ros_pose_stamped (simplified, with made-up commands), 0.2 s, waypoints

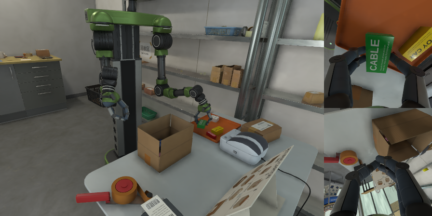R 509 -273 258, 45 38 -81, -20 92 33, 0, tips 0 -4 144, 12 3 146, -12 6 146. L 494 322 74, 0 0 -100, 83 56 0, 48, tips 0 32 145, 12 -32 146, -12 -32 146. Base. Camera 1298 -577 666, -76 52 -39, 55 84 4
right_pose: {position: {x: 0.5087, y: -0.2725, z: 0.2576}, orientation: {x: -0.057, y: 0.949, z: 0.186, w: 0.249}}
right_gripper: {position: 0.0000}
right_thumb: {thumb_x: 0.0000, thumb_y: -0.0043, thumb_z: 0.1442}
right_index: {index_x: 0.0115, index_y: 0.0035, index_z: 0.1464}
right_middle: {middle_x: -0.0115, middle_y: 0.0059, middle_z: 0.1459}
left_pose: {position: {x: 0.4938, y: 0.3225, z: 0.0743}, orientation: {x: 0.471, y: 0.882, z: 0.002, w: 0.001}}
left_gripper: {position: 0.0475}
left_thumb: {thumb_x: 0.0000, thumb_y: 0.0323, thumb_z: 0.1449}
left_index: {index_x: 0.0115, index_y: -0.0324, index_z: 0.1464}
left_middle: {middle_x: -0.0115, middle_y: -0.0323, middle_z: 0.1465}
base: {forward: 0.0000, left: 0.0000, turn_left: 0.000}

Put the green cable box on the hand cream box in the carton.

right_pose: {position: {x: 0.5088, y: -0.2725, z: 0.2575}, orientation: {x: -0.057, y: 0.949, z: 0.186, w: 0.249}}
right_thumb: {thumb_x: 0.0000, thumb_y: -0.0033, thumb_z: 0.1441}
right_index: {index_x: 0.0115, index_y: 0.0022, index_z: 0.1455}
right_middle: {middle_x: -0.0115, middle_y: 0.0058, middle_z: 0.1459}
left_pose: {position: {x: 0.5140, y: 0.2827, z: 0.1233}, orientation: {x: 0.494, y: 0.869, z: -0.001, w: 0.000}}
left_gripper: {position: 0.0329}
left_thumb: {thumb_x: 0.0000, thumb_y: 0.0244, thumb_z: 0.1435}
left_index: {index_x: 0.0115, index_y: -0.0247, index_z: 0.1450}
left_middle: {middle_x: -0.0115, middle_y: -0.0247, middle_z: 0.1454}
base: {forward: 0.0000, left: 0.0001, turn_left: 0.000}
